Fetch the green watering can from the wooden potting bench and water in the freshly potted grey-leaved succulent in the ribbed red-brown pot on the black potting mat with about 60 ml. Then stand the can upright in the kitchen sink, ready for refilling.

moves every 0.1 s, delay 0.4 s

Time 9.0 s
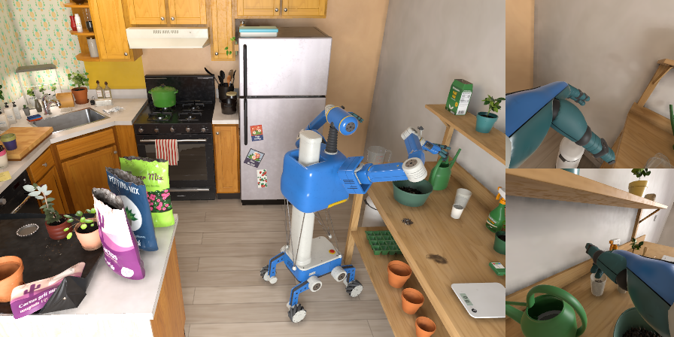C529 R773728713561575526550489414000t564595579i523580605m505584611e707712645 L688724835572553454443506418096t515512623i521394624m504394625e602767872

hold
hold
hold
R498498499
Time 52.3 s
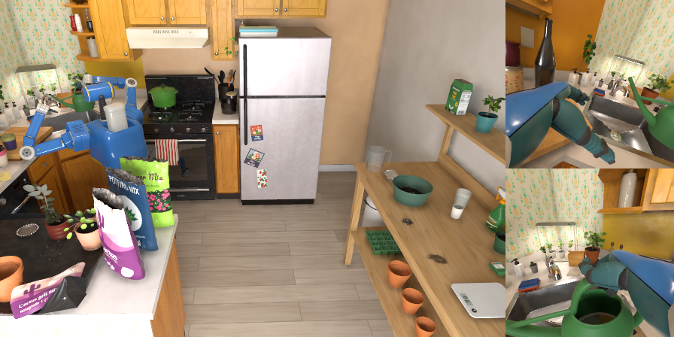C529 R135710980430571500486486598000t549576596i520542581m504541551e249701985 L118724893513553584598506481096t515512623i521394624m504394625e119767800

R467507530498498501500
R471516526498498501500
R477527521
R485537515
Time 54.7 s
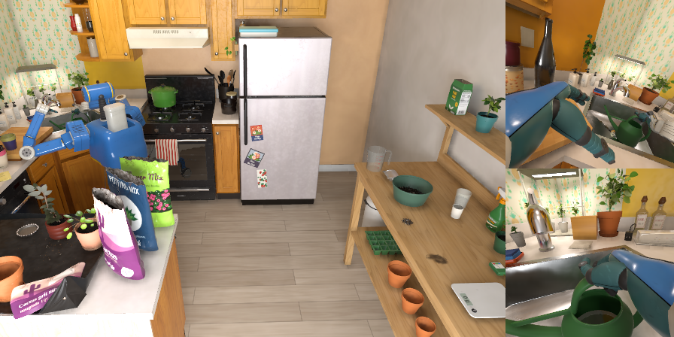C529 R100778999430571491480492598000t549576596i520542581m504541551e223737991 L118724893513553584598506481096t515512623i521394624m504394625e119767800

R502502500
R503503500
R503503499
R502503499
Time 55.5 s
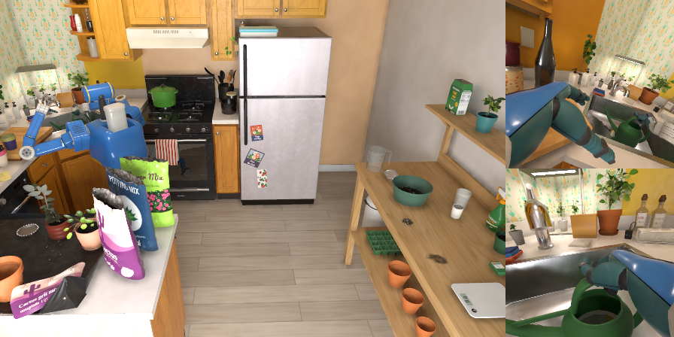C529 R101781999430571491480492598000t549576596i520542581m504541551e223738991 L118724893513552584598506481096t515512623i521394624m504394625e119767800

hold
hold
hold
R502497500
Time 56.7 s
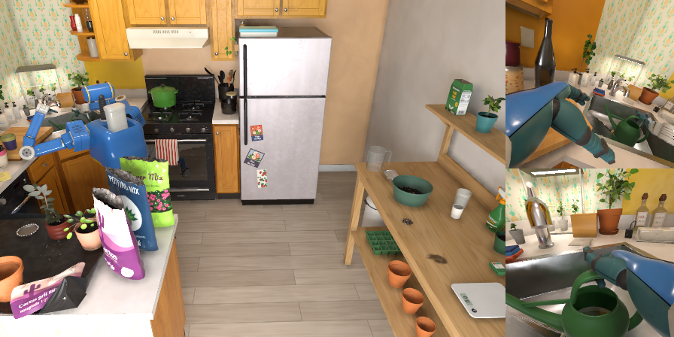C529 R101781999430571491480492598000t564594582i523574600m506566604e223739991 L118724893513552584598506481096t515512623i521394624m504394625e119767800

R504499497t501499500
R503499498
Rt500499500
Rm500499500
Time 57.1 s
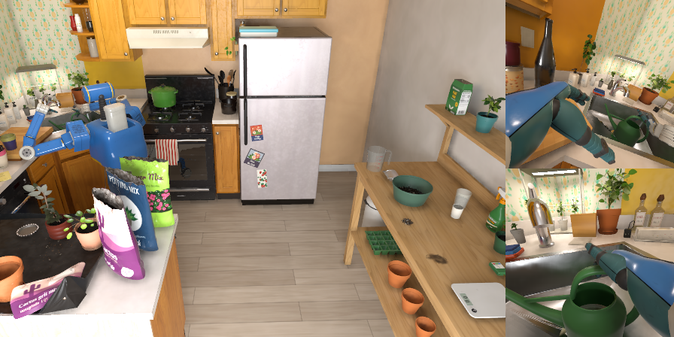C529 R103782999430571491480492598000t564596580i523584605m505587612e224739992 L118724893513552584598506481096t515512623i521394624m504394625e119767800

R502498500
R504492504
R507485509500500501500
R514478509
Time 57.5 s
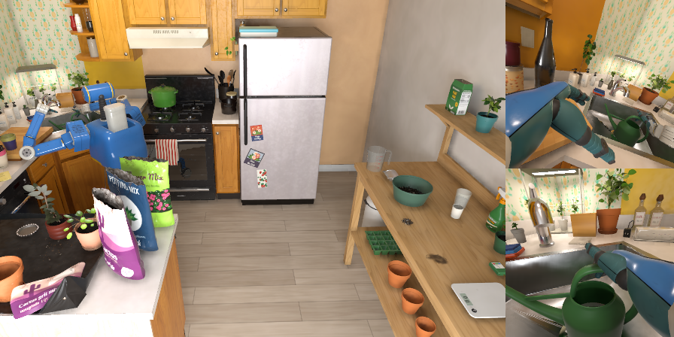C529 R103782999430571491480492598000t565596580i523580605m505585611e225739992 L118724893513552584598506481096t515512623i521394624m504394625e119767800

R521473505
R527467503
R530463500
R533461492
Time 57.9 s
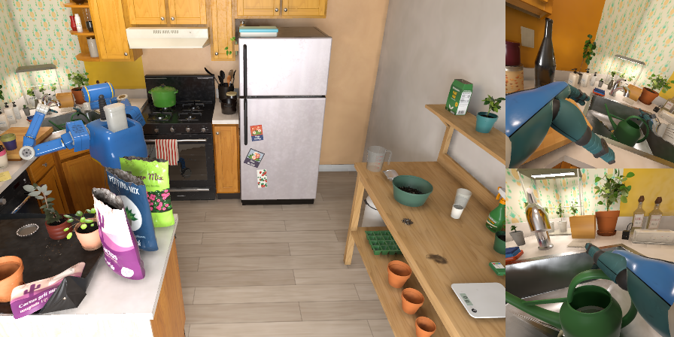C529 R105778999430570491480492598000t564595580i523580605m505584611e226737992 L118724893514552584598506481096t515512623i521394624m504394625e119767800

R536460483
R536462477
R535462475e529477497
R533463476
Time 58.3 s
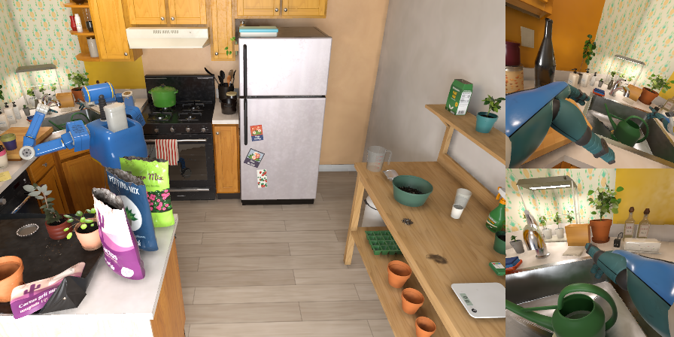C529 R116765999429570491480492598000t564595580i523580605m505584611e237731995 L118724893514552584598506481096t515512623i521394624m504394625e119767800

R532465477
R528470480
R524474484
R519479487
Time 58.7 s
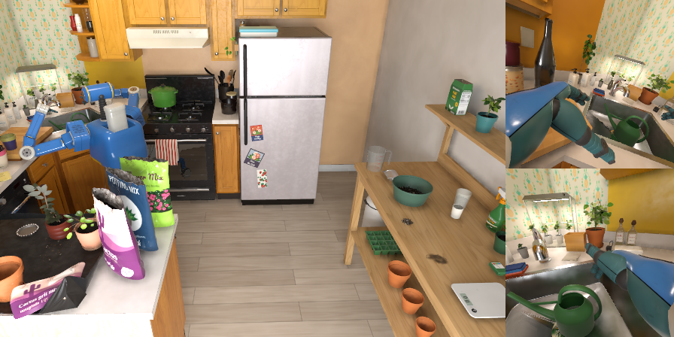C529 R130749999429570492480492598000t564595580i523580605m505584611e250722996 L118724893514552584598506481096t515512623i521394624m504394625e119767800

R515483490
R509490493
hold
R501499500
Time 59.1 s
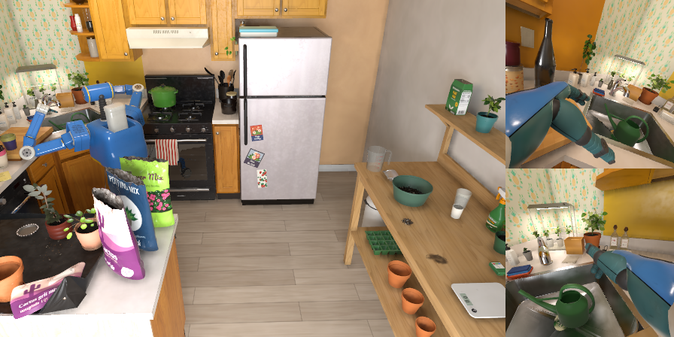C529 R141737993429570491480492598000t564595580i523580605m505584611e260716994 L118724893514552584598506481096t515512623i521394624m504394625e119767800

hold
hold
hold
hold
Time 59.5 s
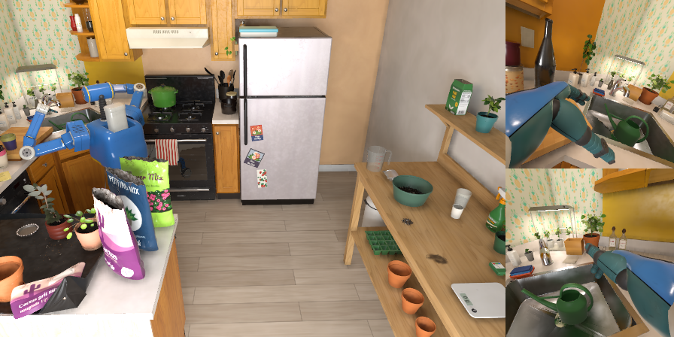C529 R144734990429570491480492598000t564595580i523580605m505584611e263714993 L118724893513552584598506481096t515512623i521394624m504394625e119767800

hold
hold
hold
hold
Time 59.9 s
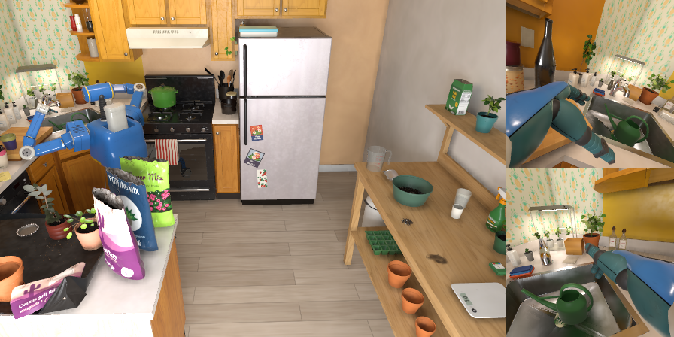C529 R144734990429570491480492598000t564595580i523580605m505584611e263714993 L118724893513552584598506481096t515512623i521394624m504394625e119767800

hold
hold
hold
hold
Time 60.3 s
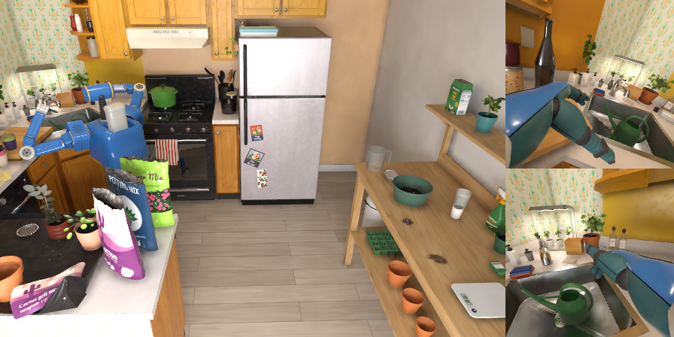C529 R144734990429570491480492598000t564595580i523580605m505584611e263714993 L118724893513552584598506481096t515512623i521394624m504394625e119767800

hold
hold
hold
hold
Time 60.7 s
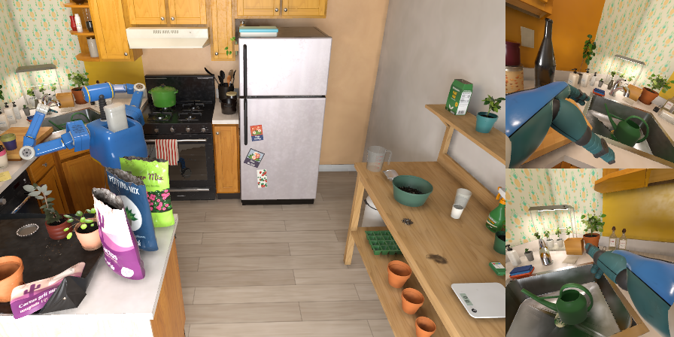C529 R144734990429570491480492598000t564595580i523580605m505584611e263714993 L118724893513552584598506481096t515512623i521394624m504394625e119767800

hold
hold
hold
hold
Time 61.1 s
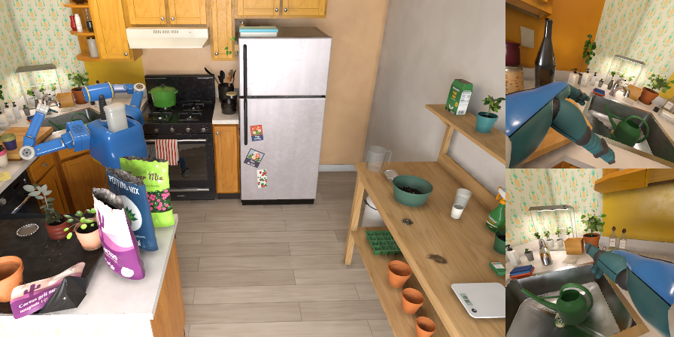C529 R144734990429570491480492598000t564595580i523580605m505584611e263714993 L118724893513552584598506481096t515512623i521394624m504394625e119767800

hold
hold
hold
hold
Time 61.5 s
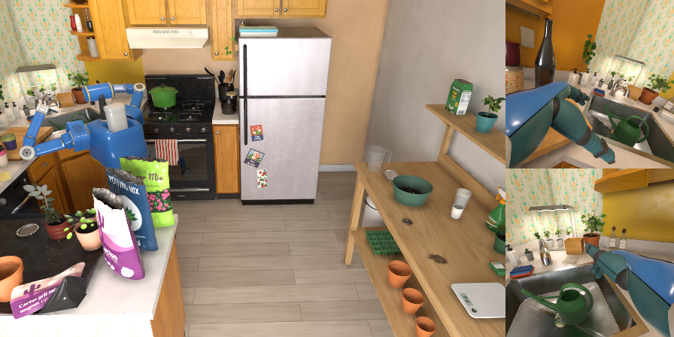C529 R144734990429570491480492598000t564595580i523580605m505584611e263714993 L118724893513552584598506481096t515512623i521394624m504394625e119767800

done
